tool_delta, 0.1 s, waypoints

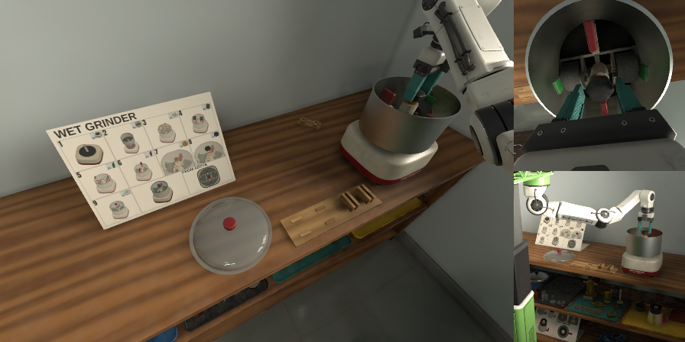R 468 328 588, 0 100 0, 90 0 44, 58. Base. Camera 1401, 0 75 66, 100 0 0

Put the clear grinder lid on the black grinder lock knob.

R500500496500502497501 B500501500
